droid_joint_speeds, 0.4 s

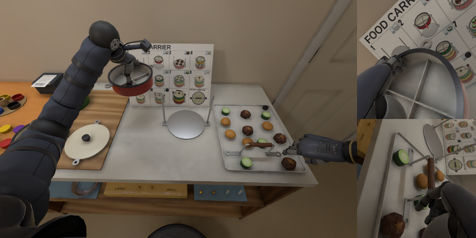R joints 56 87 -69 116 106 -42 -66, 455 -337 929, 33 -8 -94, 24 97 0, 37, tips 15 11 125, 15 82 126, 6 44 74, -10 40 67, -21 39 60. L joints 57 40 -28 101 38 -105 36, 598 305 1060, -3 2 -100, -98 -21 3, 96, tips 14 11 121, 20 -131 106, 4 -130 109, -12 -130 105, -31 -125 83. Torso joints 692. Base. Head 12 48. Camera 128 17 1402, 66 14 -74, 21 -98 0

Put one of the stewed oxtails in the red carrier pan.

[0.01, 0.00, 0.00, 0.00, 0.00, -0.01, 0.01, 0.61, 0.000, 0.000, 0.000, 0.000, 0.000, 0.000, 0.000, 0.000, 0.000, 0.000, 0.000, 0.000, 0.000, 0.000, 0.000, 0.21, -0.20, -0.19, 0.06, 0.32, 0.00, -0.25, 0.00, 0.000, 0.000, 0.000, 0.003, 0.002, 0.002, -0.002, 0.002, 0.001, 0.000, 0.000, 0.000, 0.000, 0.000, 0.000, -0.003, 0.000, 0.000, 0.000, 0.00, 0.00]
